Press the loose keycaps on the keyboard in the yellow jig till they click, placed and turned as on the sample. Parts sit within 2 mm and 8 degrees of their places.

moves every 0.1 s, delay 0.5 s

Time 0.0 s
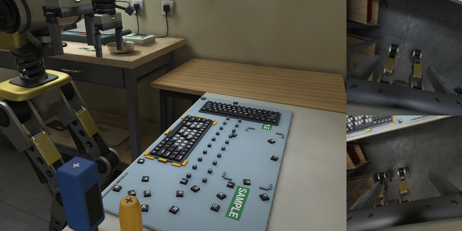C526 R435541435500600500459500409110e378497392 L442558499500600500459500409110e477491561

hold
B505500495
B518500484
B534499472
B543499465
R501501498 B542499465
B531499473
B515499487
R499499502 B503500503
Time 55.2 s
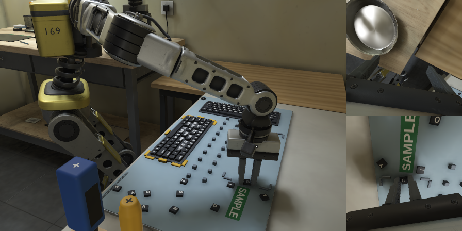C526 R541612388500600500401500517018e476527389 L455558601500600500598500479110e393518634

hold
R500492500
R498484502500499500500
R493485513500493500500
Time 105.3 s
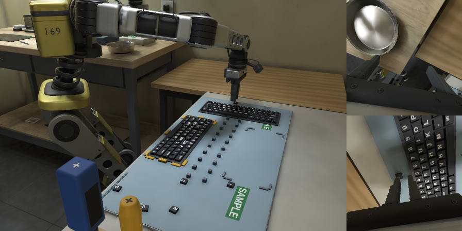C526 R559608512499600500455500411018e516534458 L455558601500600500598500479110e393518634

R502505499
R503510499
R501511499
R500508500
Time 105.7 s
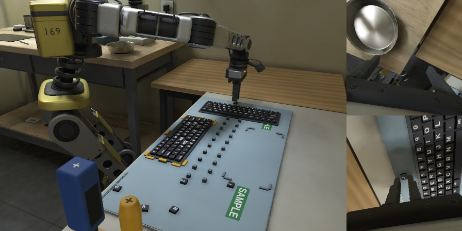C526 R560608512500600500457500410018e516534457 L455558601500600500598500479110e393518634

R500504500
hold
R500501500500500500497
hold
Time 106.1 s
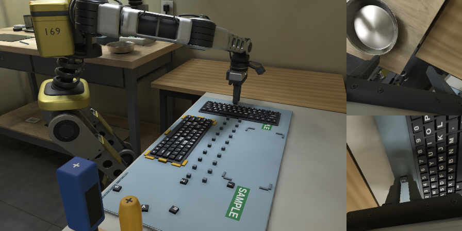C526 R560611512500600500457500410018e516536458 L455558601500600500598500479110e393518634

hold
hold
hold
hold
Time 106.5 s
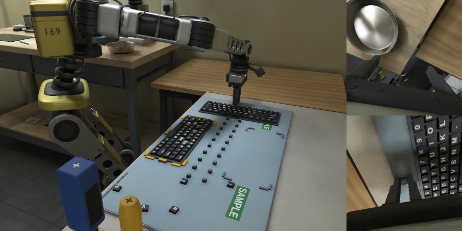C526 R560612512500600500457500410016e516536459 L455558601500600500598500479110e393518634

R500492499
R498485497500501500500
R491485489500508500500
R482492477500515500500
R474497465500522500500
R468499457500526500500
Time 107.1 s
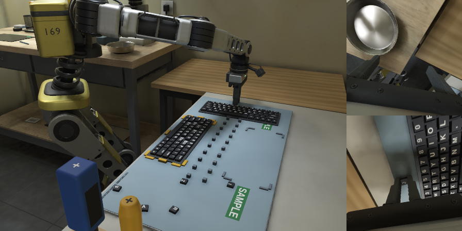C526 R560610511500600500456500410016e516536458 L455558601500600500598500479110e393518634

R464500454500528501500
R463500454500529501500
R464501454500530500500
R464501453500530500500
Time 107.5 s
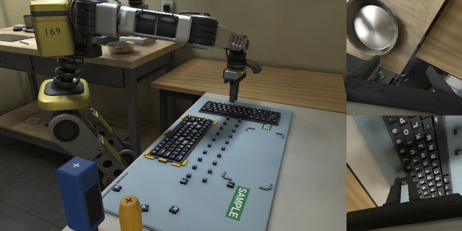C526 R553607502500600500439500421016e516532444 L455558601500600500598500479110e393518634

R463501453500529501500
R464500454500529501500
R464500454499529501500
R464500454499529501500
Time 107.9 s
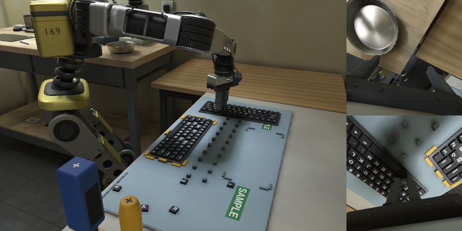C526 R537607482501600500411501454016e508530420 L455558601500600500598500479110e393518634

R464501454500529501500
R465501456500528500500
R471503463500523500500
R479505473500517501500
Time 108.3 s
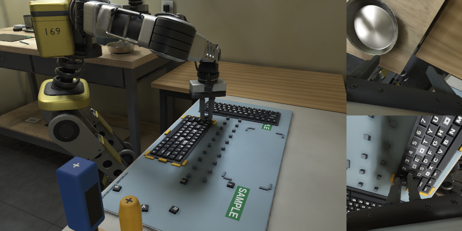C526 R519607460500600500400500502016e492529400 L455558601500600500598500479110e393518634

R489504485499509501500
R497502495
hold
hold
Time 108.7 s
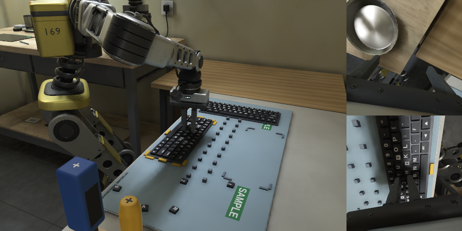C526 R505607442500600501408500539016e471526386 L455558601500600500598500479110e393518634

R500502500
R499504501500499500505
R499504501
R500501501
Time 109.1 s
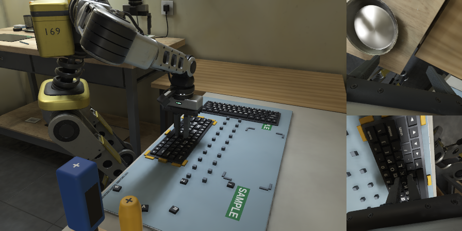C526 R504608440500600500410500544016e467525385 L455558601500600500598500479110e393518634

R501499501
R501497501501500500479
hold
R500499500500500500500
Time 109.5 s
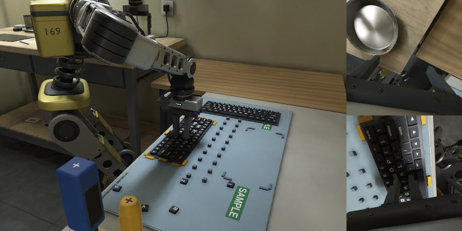C526 R503609440500600500410500543021e468525385 L455558601500600500598500479110e393518634

hold
R500501500
R500505500
R500509500
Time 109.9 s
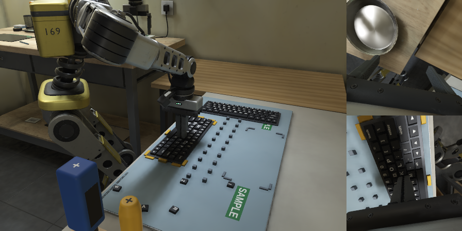C526 R504609440500600500410500543000e467525385 L455558601500600500598500479110e393518634

R500508500
hold
hold
R500500500
R499493498500500500518
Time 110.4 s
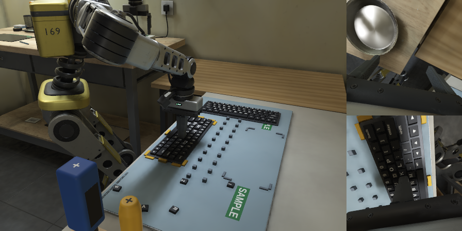C526 R504609440500600500410500543000e468525385 L455558601500600500598500479110e393518634

R492490487500499500500
R482493474500498500500
R472497461500497500500e445489488
R467499453500497500500e433486492
R465500451501497500500e432483499
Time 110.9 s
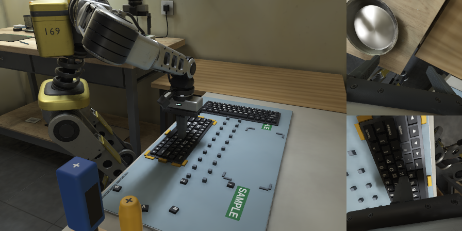C526 R504608440500600500410500543003e467525385 L455558601500600500598500479110e393518634

R465500449500496500500e437480506
R465500449500496500500e443479511
R465501449500496501500e452480514
R465500449500496501500e460482516
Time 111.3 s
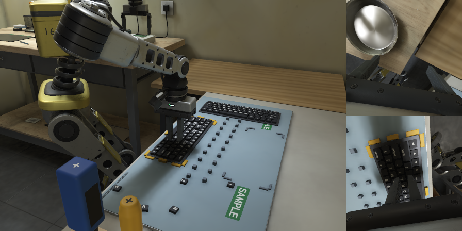C526 R493606424500600500408500540018e445520381 L455558601500600500598500479110e393518634

R466500451499496500500e472480515
R471503459499497500500e490476510
R479506469500498500500e505479504
R489504483e506488501
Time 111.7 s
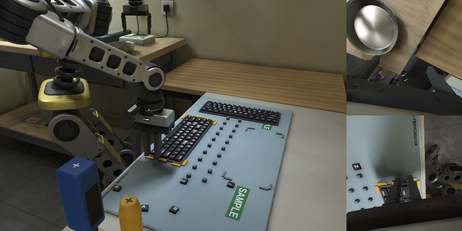C526 R479606405500600501406500535018e420511385 L455558601500600500598500479110e393518634

hold
hold
hold
hold
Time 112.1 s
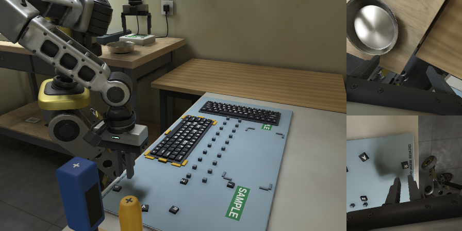C526 R465607386500600500405500531018e413502390 L455558601500600500598500479110e393518634

hold
R500505500
R500510500
R500511500
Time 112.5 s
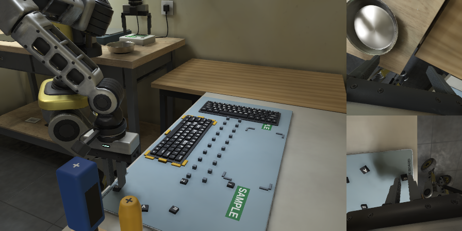C526 R463608383500600500405500530018e414501390 L455558601500600500598500479110e393518634

R500508500
R500504500
R500501500
R500501500500500500497
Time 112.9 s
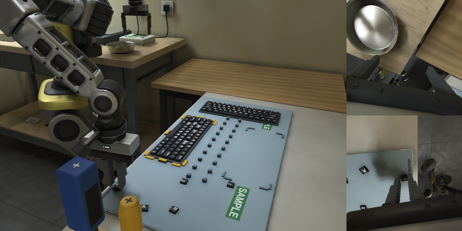C526 R463611383500600500405500530018e415502389 L455558601500600500598500479110e393518634

hold
hold
hold
hold
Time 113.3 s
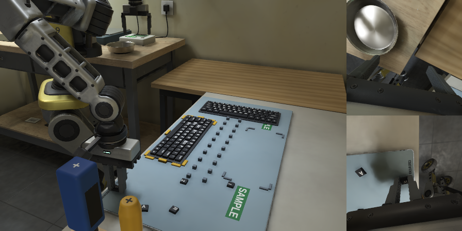C526 R463612383500600500405500530017e416503388 L455558601500600500598500479110e393518634

hold
R500493500
R501485502500501500500
R508486513500508500500
R518492526500516500500e507502497
R527497538500523500500e516511491
R533500546500529500500e525517487
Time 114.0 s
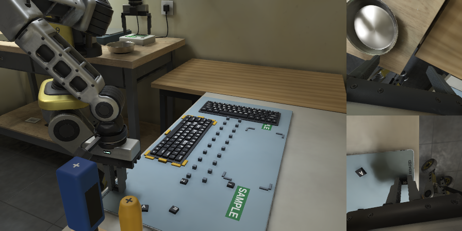C526 R463612383500600500405500530016e416502389 L455558601500600500598500479110e393518634

R535500549500532500500e534522486
R535500550500532500500e538526486
R534500550500532500500e544528488
R535500549500533500500
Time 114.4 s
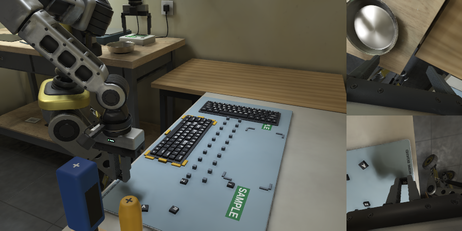C526 R471607393500600500413500550016e418502388 L455558601500600500598500479110e393518634

R535500549500533500500
R535500550500532500500
R535500550500532500500
R535500550501532500500
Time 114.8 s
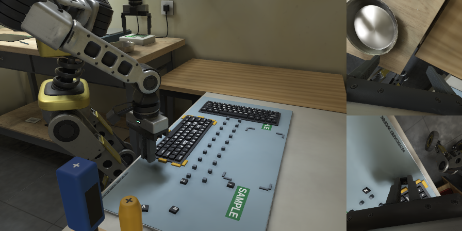C526 R484607412500600500441500581016e435513382 L455558601500600500598500479110e393518634

R535500549501533499500
R533501548500532499500
R528503541500526500500
R521505530500519500500e533506525
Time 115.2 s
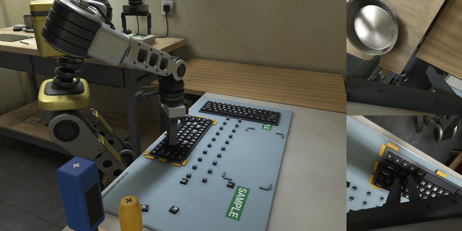C526 R500607434500600500485500599016e463523384 L455558601500600500598500479110e393518634

R510504516500511500500
R503501505
hold
hold
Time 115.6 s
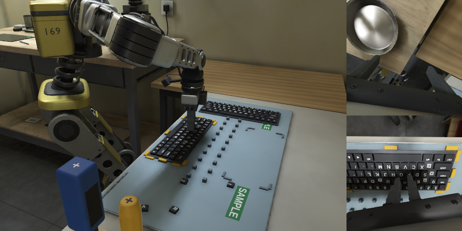C526 R516607457500600500535500594016e486530395 L455558601500600500598500479110e393518634

R500500500
hold
R500501500
R501503500500499500500
